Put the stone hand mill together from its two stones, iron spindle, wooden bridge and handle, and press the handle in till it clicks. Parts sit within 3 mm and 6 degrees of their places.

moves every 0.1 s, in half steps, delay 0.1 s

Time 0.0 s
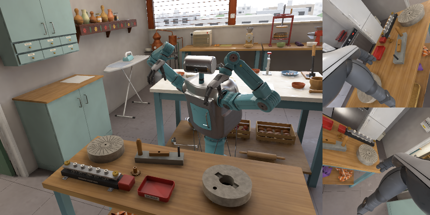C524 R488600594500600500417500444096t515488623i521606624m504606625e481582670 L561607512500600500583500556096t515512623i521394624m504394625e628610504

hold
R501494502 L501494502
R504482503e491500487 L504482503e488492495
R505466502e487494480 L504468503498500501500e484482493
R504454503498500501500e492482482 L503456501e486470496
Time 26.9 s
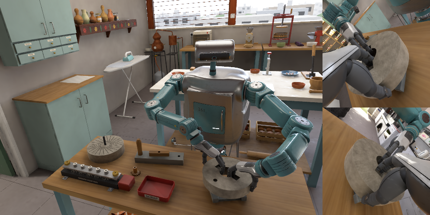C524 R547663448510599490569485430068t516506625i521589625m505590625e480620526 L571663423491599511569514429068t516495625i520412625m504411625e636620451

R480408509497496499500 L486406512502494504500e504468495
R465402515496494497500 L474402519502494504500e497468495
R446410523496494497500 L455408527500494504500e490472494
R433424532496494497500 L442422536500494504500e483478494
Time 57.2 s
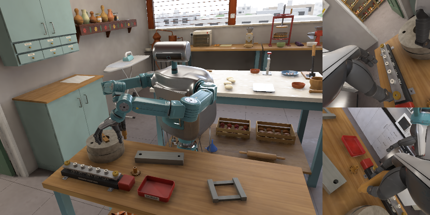C524 R436635507500600497506497400020t515530623i521565625m504566625e404606596 L429632468500600500599500488083t515502625i521404625m504404625e523598469

R388496520t502518495i499487496
R388496520498500501500t502517495
R388496520i500488496
R388496520498500501500t502516495e496496523
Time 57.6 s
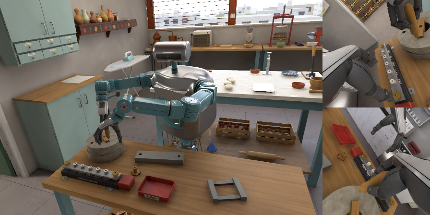C524 R412634511499600496506496400020t515530624i521565625m504565625e401608606 L429632468500600500599500488083t515502625i521404625m504404625e523598469

R399508519498500501500t502515496i499489497e497498515
R419526515m501496499
R448540510498500501500t501514496i499490497
R477538504t501513496m500497499
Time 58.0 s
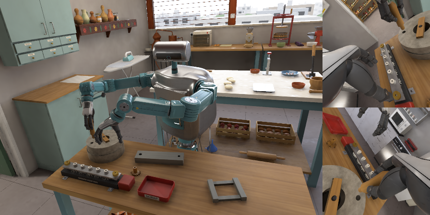C524 R391637515500600495506495400020t515530624i521565625m504565625e401609609 L430632468500600500599500488083t515502625i521404625m504404625e523598469

R494526501t501510497i500492498m500498499
R500512500t501507498i500494498
hold
Ri499494498
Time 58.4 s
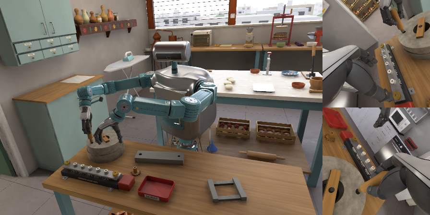C524 R388642516499600494506494400021t515530624i521565625m504566625e401612610 L429632468500600500599500488083t515502625i521404625m504404625e523598469

Rt501510497i499493498
R501500502t501511497
R500502504t501512497i499491498m500497499
R500506504t501513497m500496499
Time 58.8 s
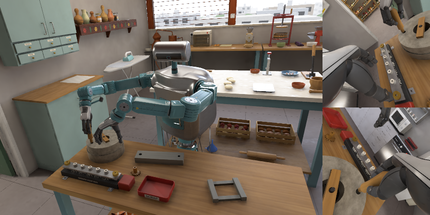C524 R388643516499600494506494400020t515530624i521565625m504566625e401612610 L429632468500600500599500488083t515502625i521404625m504404625e523598469

R501510502
R500514500
R500514500t501511497m501497499
R500510500t501509497i500492497
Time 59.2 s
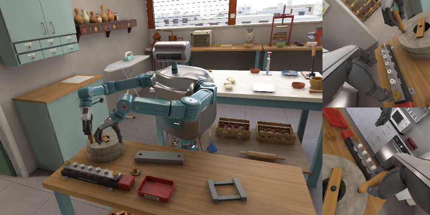C524 R388645516499600494506494400020t515530624i521565625m504566625e401613611 L429632468500600500599500488083t515502625i521404625m504404625e523598469

R500506500t501508498i500493498m500498499
Ri500494498
Rt501509498
Rt501510497i500493498
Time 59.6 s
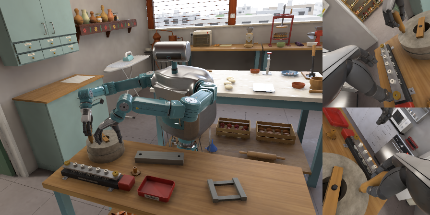C524 R388646516499600494506494400021t515529624i521565625m504566625e401614611 L429632468500600500599500488083t515502625i521404625m504404625e523598469

R500502500
R499508498t501511497
R499514498503500501500i499492498m501497499
R501516497t501511497
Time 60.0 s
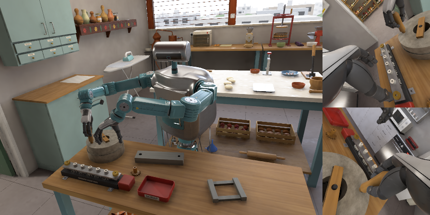C524 R388647516499600495506495400020t515530624i522565625m504566625e401614611 L429632468500600500599500488083t515502625i521404625m504404625e523598469

R502516499503500501500
R502516499503500501500
R500510500
R500504500
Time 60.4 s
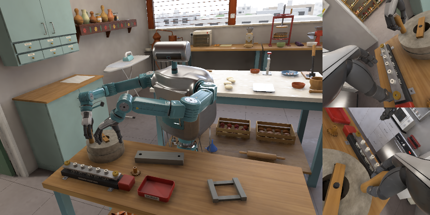C524 R388651516498600497507497400020t515530624i521565625m505566625e401615610 L429632468500600500599500488083t515502625i521404625m504404625e523598469

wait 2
Rt502517495i499488496m500495499
Rt502521493i499485495m500493498
R500504500t502522493
R500510500i499484495
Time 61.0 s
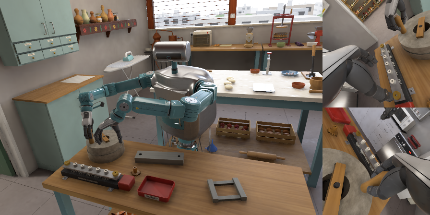C524 R388651516498600497507497400020t515530624i521565625m504565625e401615610 L429632468500600500599500488083t515502625i521404625m504404625e523598469

R500514500
R500520500t503524491i499483494m500493497
R498526501t503527489i499482493m500492497
R498530501t503529488i500480492m501491497
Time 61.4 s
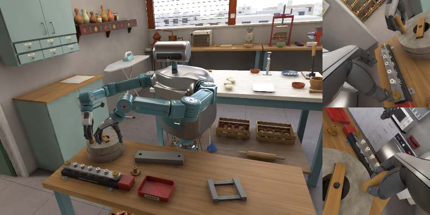C524 R388651516498600496506496400019t515530624i521564625m504565624e401616610 L430632468500600500599500488083t515502625i521404625m504404625e523598469

R498530501
Rt504531488m501491497
R500530500i498481493
hold
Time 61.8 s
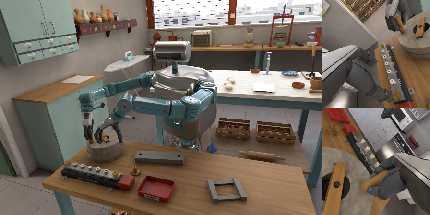C524 R388652516498600495506495400018t515530624i522563625m504564624e401616610 L430632468500600500599500488083t515502625i521404625m504404625e523598469

R500528500t503529488m500491497
R500524500
R500518500
R500512500t503529489i498482494
R500506500
R499500498
R499496498t503527490i499483494m501492498
